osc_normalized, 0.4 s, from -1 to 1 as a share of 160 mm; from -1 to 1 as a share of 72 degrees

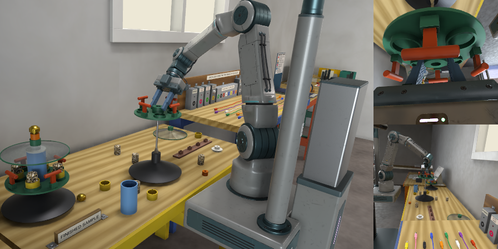R 465 12 281, -3 64 -77, -100 -5 0, 43. Base. Camera -296 884 570, 56 -78 -29, -80 -60 7

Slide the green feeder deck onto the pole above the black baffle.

[0.000, 0.001, -0.057, 0.000, 0.000, 0.000, 0.40, 0.000, 0.000, 0.000]
